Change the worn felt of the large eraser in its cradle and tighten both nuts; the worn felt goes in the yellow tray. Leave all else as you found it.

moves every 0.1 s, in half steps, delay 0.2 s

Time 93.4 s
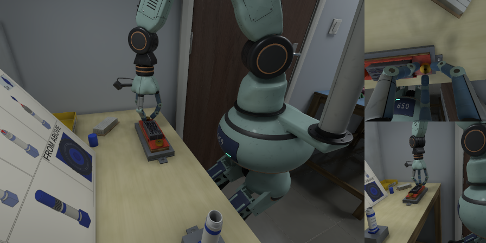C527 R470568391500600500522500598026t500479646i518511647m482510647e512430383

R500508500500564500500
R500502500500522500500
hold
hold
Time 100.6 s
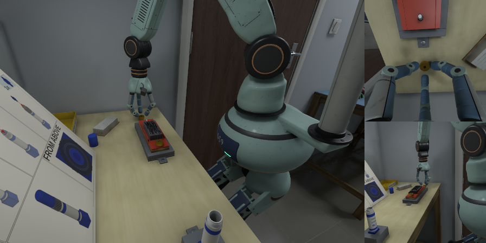C527 R460575413500600500401500516028t500477646i520510646m482510647e501438394

R531452431501578498500
R537474418501594498500
R537492416499598497500m500501500
R539500412498600499500
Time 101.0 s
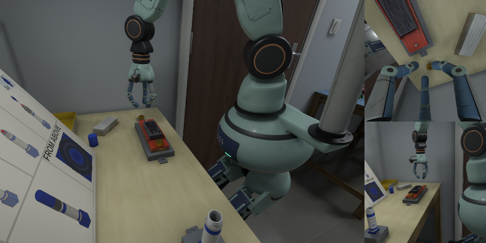C527 R465560403500600500414499551032t500476646i521512646m479512647e514428387

R539500412500600500500
R541500413498600499500
R540500415498600499500
R540500415498602499500
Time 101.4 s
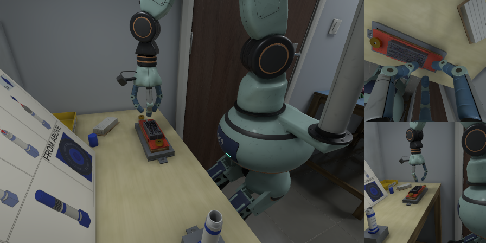C527 R474559382500600501480499598032t500476646i521512646m479512647e521425380

R538500414498600499500
R536502420498594499500
R533504427500584500500
R521514453500556500500
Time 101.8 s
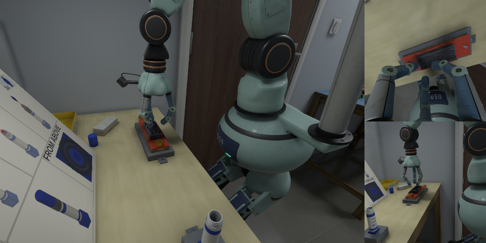C527 R481559366500600501544500590032t500476646i521512646m479512647e526423375

R511522476498528499500
R503516493498512499500
R501506498498504499500
hold
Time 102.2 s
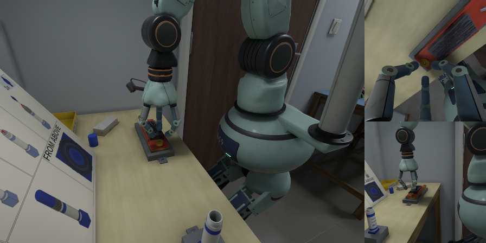C527 R486563354500600501578500562032t500476646i521512646m479512647e525424371

hold
hold
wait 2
R500508500t500502499i497499499m502498499
R500516500t500505498i493497497m507496497
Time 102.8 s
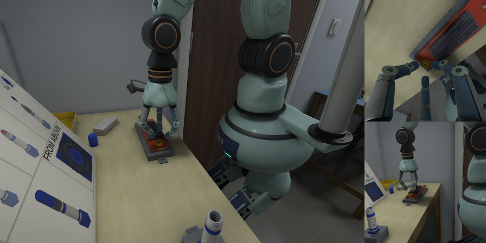C527 R486563354500600500579500562032t500476646i521512646m479512647e525424371

R498524499t500501500i498499500m502499500
R498528499t500503500i496498499m504498499
R498526499t500497501i503502501m497501501
R500518500t500502499i498499499m502498499
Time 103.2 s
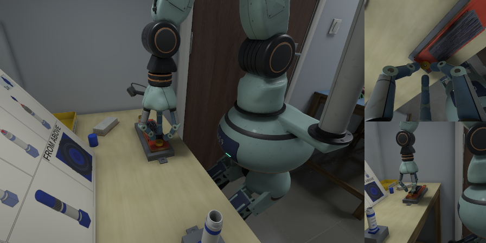C527 R486565354500600500579500562025t500479645i517510645m483510645e522426370

Rt500499501i502501501m498501501
R502504501i503501502
Ri504502503
Ri505502503
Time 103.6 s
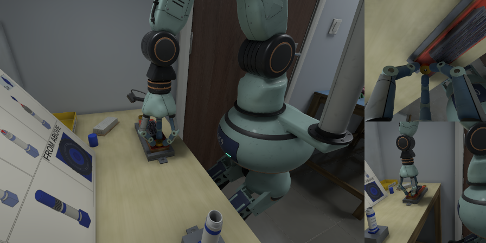C527 R486570354500600500579500562023t500479645i516510644m483510645e518428369

Rt500505500m503498500
Ri504502501
Rt500505500m504498500
Rt500501500i502501501m502499500
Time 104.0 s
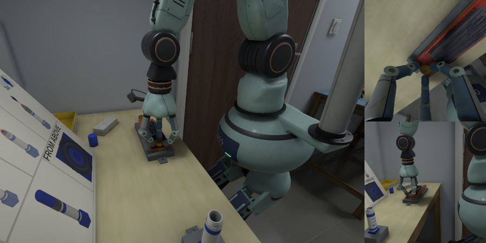C527 R486570354500600500579500562024t500479647i516509645m482510646e518428368

Rt500504498i498498500m504498498
Rt500507497i494496498m508496496
R500504500500496500500t500509495i491494496m510494494
R500504500500484500500
R500504500498468499500t500508496m509495495
R501502503498450499500i493494497
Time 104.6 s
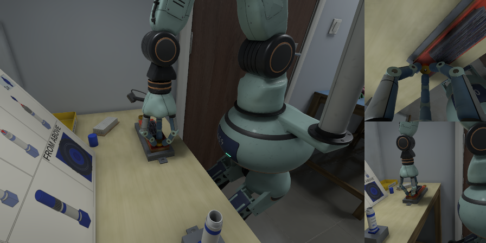C527 R486570354499600500578500563019t500483646i515509645m485509646e518428368

R501502503500430500500
R500504500500410500500t500505498i499495499m507500498
R500504500501396498500
R501504503501388498500
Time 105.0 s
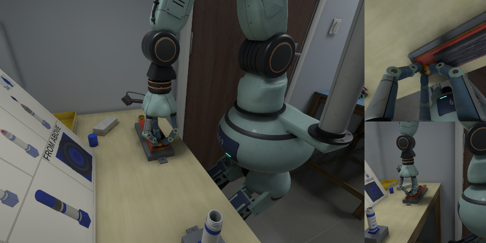C527 R486570354499600500551500586018t500483646i513510645m484507645e518428369

R499502502498386499500
R500502500498386499500t500507498i495495498m508497497
R500502500500388500500t500508497i494495497m509497496
R500504500500388500500i493494496m510496495
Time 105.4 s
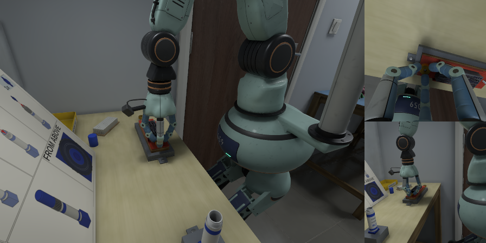C527 R486570354500600500473500596019t500482646i515509645m484509646e518428369

R500504500498388499500
R499502502498388499500
R500504500500388500500
R500504500500386500500
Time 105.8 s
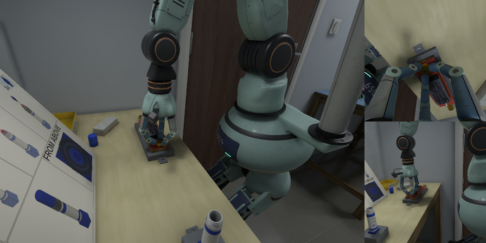C527 R486570354500600500415500553018t500483646i515509645m485508645e518428369

R500504500500386500500
R500504500500386500500
R500504500500386500500
R500504500500388500500
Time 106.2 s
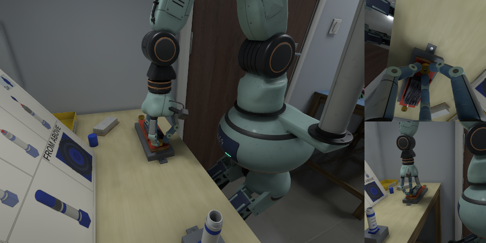C527 R486570354500600500404500473018t500482646i515508645m485508645e518428369

R500504500500386500500t500509496i493495497m508497497
R500504500500386500500
R500504500500388500500
R500504500500388500500
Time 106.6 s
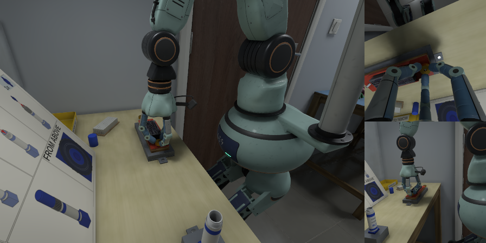C527 R486570354500600500467500406018t500483646i515508645m485508645e518428369

R500504500500384500500
R500504500500386500500
R500504500500388500500
R502504501500388500500
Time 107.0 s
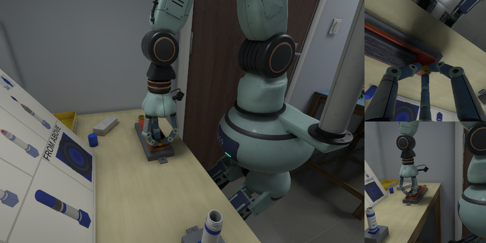C527 R486570354500600500539500408018t500483646i515509645m485509645e518428369

R502504501500396500500
R502504501500434500500
R502504501500474500500
hold
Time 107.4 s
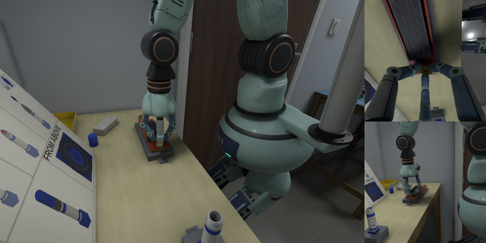C527 R486570354500600500597500475018t500483646i515509645m485509645e518428369

hold
R502504501500502500500t500506497i495495497m507497497
R502502501500506500500t500502499i498498499m502499499
R502500501500522500500t500499500i501501500m499501500
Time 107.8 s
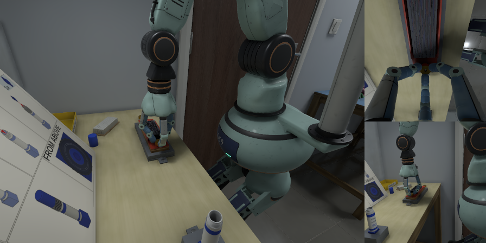C527 R486570354500600500599500486018t500483646i515509645m485509645e518428369

R500498500500542500500t500498500i502501500m498501500
R500494500500574500500t500499500i501501500
R500492500500602500500
R500494500501616498500t500499500i499500500
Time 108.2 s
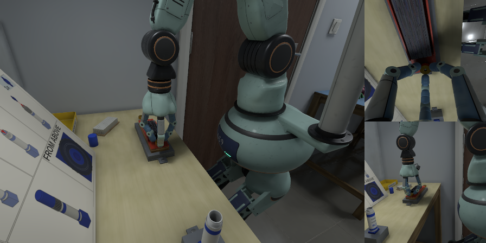C527 R486569354500600500595500469022t500481646i516509645m484510646e519427369

R500498500501618498500i500500501
R500500500500618500500t500498500i501501501m499501501
R500500500502618501500i502501501
R500500500501616498500
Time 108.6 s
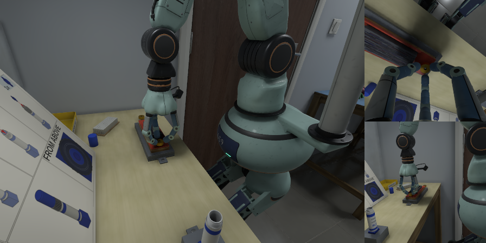C527 R486568354500600500532500405023t500480646i516510645m483510646e520427369

R500500500500618500500
R500500500500614500500i501500501
R501500498500616500500
R500500500500616500500
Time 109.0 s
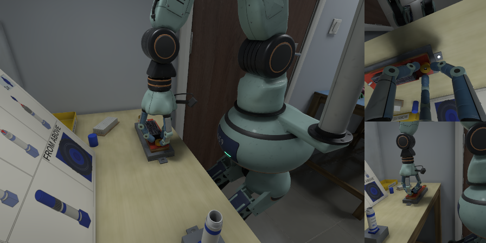C527 R486568354500600500448500415026t500479646i518511646m482511646e520427369

R500500500500616500500
R500500500500616500500
R500500500501618498500
R500500500500618500500
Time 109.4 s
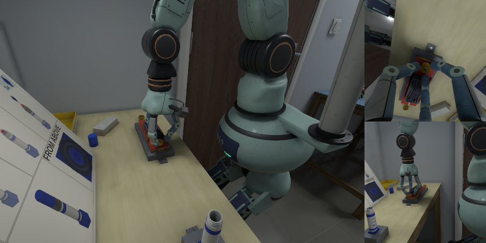C527 R486568354500600500401500485027t500479646i519511647m482511647e520427369

R500500500500616500500
R501500498500618500500
R500500500500616500500
R500500500500616500500
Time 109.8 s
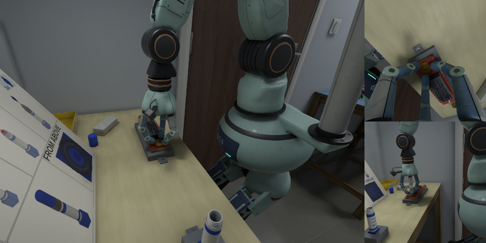C527 R486568354500600500420500559027t500479646i519511647m482511647e520427369

R500500500500614500500
R500500500501616498500
R500502500501616498500
R500508500502616501500
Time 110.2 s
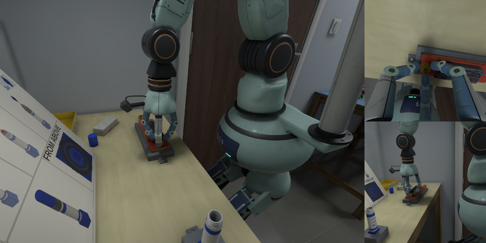C527 R486568354500600500505500600027t500479646i519511647m482511647e520427369

R500512500502610501500
R501510498500570500500
hold
R502504501i502504501
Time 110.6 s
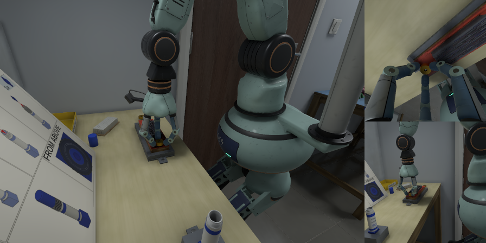C527 R486569354500600500572500570025t500479646i517508646m482511647e518428369

hold
Rt500504500i501504501m504497500
Ri501503501
R502502501500494500500t500504500m504497500
R502504501500484500500t500501499i499502500m503499498
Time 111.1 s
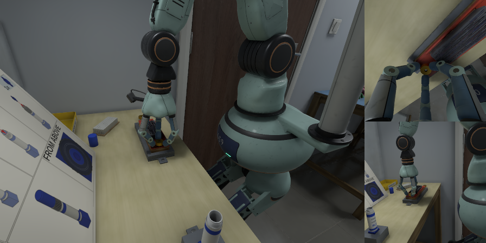C527 R486570354500600500579500562025t500479646i517508646m482511647e518428368

R502504501498470499500t500504498i494499498m507497496
R501502503499434497500t500507496i491495496m511495494
R499502502500400500500t500508497i491494496m511495495
R499504502500384500500i493493496
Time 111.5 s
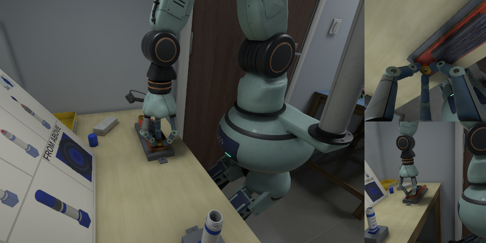C527 R486570354499600500573500568021t500482646i517509645m484509647e518428369

R500502500498380499500t500507497m512496495
R500502500498382499500m512497495
R500502500500380500500
R500502500500380500500
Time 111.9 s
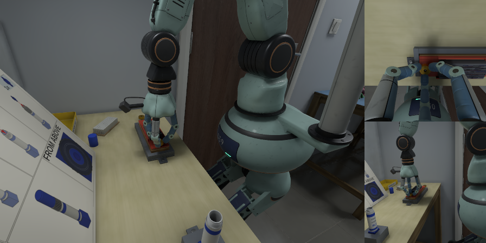C527 R486570354500600500499500600019t500482646i516508645m484508646e518428369

R500502500498380499500
R499502502498380499500
R500502500500382500500
R500502500500380500500
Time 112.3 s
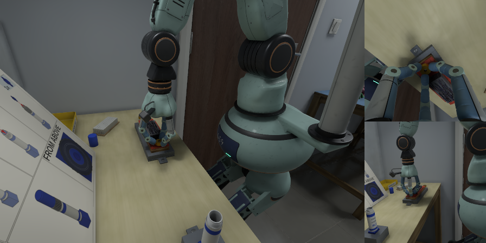C527 R486570354500600500421500562019t500483646i516508645m485508646e518428369

R500504500500380500500
R500504500500380500500
R500502500500380500500
R500502500498378499500
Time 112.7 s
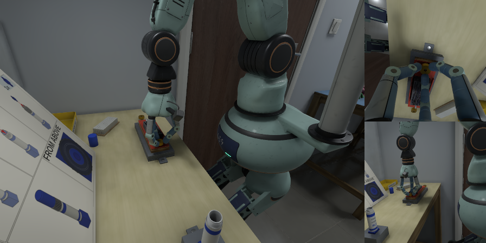C527 R486570354500600500402500479019t500482646i516508645m485508646e518428369

R500502500500380500500i492493496m510496496
R500502500500380500500
R500502500500382500500
R502504501500382500500
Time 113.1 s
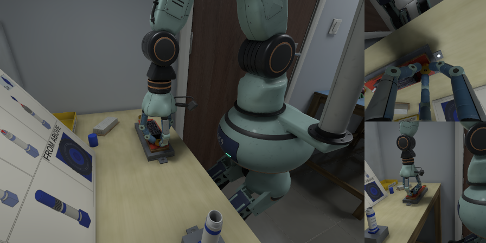C527 R486570354500600500456500410019t500482646i517507645m485509646e518428369

R502504501500380500500
R502502501500378500500
R502502501500380500500
R502502501500380500500
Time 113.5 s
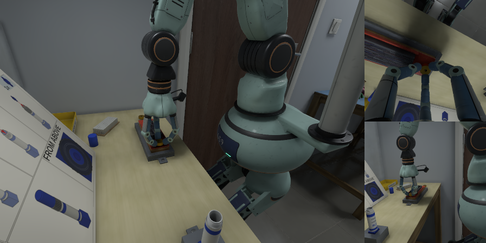C527 R486570354500600500541500409019t500483646i517507645m485509646e518428369

R502504501500390500500
R501504503500430500500
R499502502500474500500
hold
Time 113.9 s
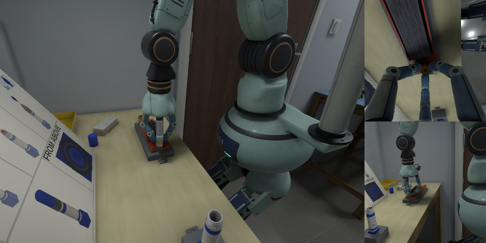C527 R486570354500600500596500472019t500482646i517507645m485509646e518428369

hold
R502502501500502500500t500505498i494495497m507496497
R502502501500506500500t500502499i498498499m503499499
R499500502500520500500t500499500i501501500m499501500
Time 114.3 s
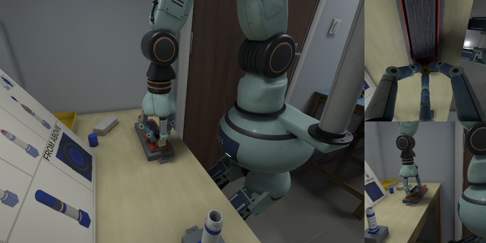C527 R486570354500600500599500483019t500483646i516507645m485509646e518428369

R499496502500542500500t500499500i501501500m499501500
R500494500500574500500
R500492500500602500500
R500494500501614498500m499500500
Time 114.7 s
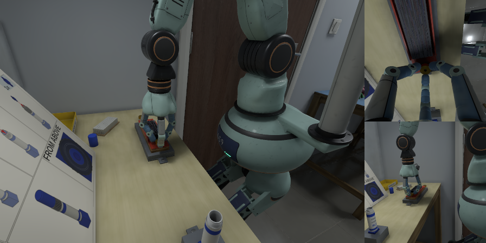C527 R486569354500600500596500472022t500481646i518508645m484510647e519427369

R500498500501616498500t500499500i500501501m498501500
R500500500502616501500t500498500i501502501
R500500500502618501500
R500500500500616500500
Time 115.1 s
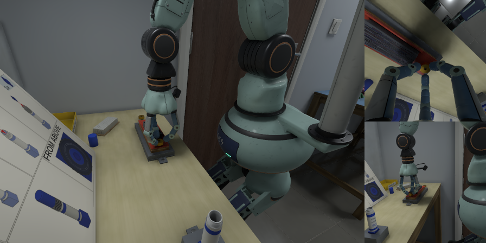C527 R486568354500600500541500409023t500481646i518508645m483510647e520427369

R500500500500616500500i500501500
R500500500500616500500
R501500498500618500500
R501500498500616500500
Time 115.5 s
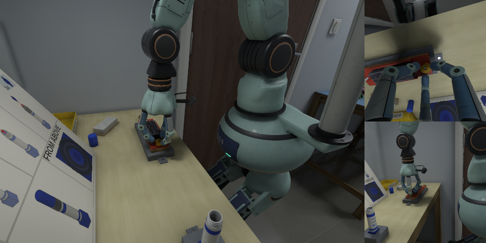C527 R486568354500600500466500406026t500479646i518510646m482511647e520427369

R500500500500614500500
R500500500500616500500
R500500500500618500500
R500500500500614500500
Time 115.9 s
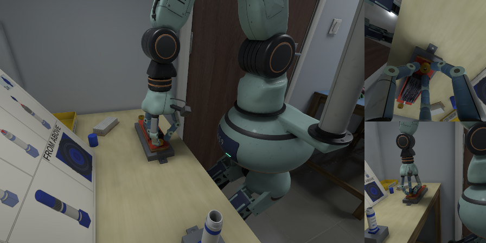C527 R486568354500600500406500465026t500479646i518510646m481511647e520427369

R500500500500616500500
R500500500500616500500
R500500500500614500500
R500500500500616500500
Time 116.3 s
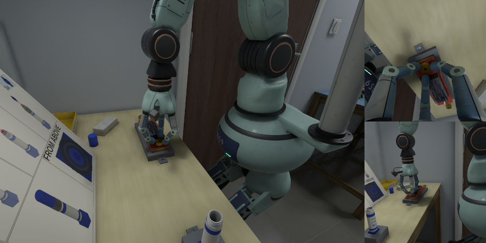C527 R486568354500600500420500560026t500479646i518510646m481511647e520427369

R501500498500618500500
R501500498500618500500
R500502500500616500500
R500508500500616500500
